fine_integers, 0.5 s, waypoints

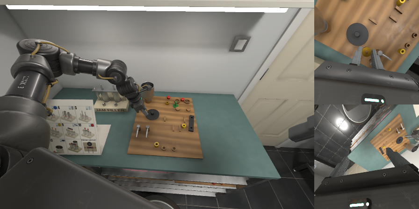R 266 -183 489, 11 16 -98, 20 96 18, 110. L 523 258 114, 21 -27 -94, -81 -59 -1, 27. Base. Head 21 46. Camera 125 30 646, 64 25 -72, 36 -93 0
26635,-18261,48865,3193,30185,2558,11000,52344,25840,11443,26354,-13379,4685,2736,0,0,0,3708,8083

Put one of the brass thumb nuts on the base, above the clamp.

26610,-18310,48836,3193,30181,2566,11000,52091,42275,21556,27106,-12112,4763,1746,0,-1,0,3686,8074
